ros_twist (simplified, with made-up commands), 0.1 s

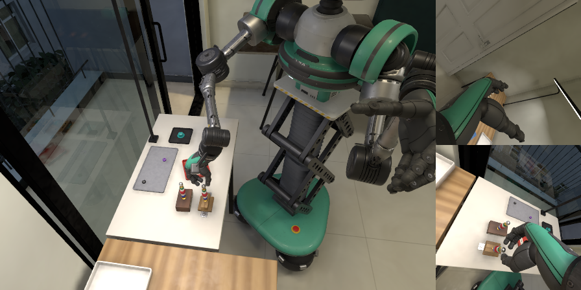R 527 3 135, -11 24 -97, 40 -88 -26, 18, tips 15 32 124, 23 67 125, 6 63 124, -10 40 65, -21 39 59. L 477 416 612, 95 -30 6, -30 -90 31, 96, tips 15 12 123, 21 -106 124, 4 -106 125, -13 -107 122, -28 -104 102. Camera 821 504 912, -41 -56 -72, -78 62 -4

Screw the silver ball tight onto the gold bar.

right_twist: {linear: {x: 0.000, y: 0.000, z: 0.000}, angular: {x: 0.00, y: 0.00, z: 0.00}}
right_gripper: {position: 0.011}
right_thumb: {thumb_x: -0.001, thumb_y: -0.039, thumb_z: 0.009}
right_index: {index_x: 0.000, index_y: 0.000, index_z: 0.000}
right_middle: {middle_x: 0.000, middle_y: 0.021, middle_z: 0.007}
right_ring: {ring_x: 0.000, ring_y: -0.004, ring_z: 0.013}
right_little: {little_x: -0.001, little_y: -0.003, little_z: 0.015}
left_twist: {linear: {x: 0.000, y: 0.000, z: 0.000}, angular: {x: 0.00, y: 0.00, z: 0.00}}
left_gripper: {position: 0.096}
left_thumb: {thumb_x: 0.000, thumb_y: 0.000, thumb_z: 0.000}
left_index: {index_x: 0.000, index_y: 0.000, index_z: 0.000}
left_middle: {middle_x: 0.000, middle_y: 0.000, middle_z: 0.000}
left_ring: {ring_x: 0.000, ring_y: 0.000, ring_z: 0.000}
left_little: {little_x: 0.000, little_y: 0.000, little_z: 0.000}
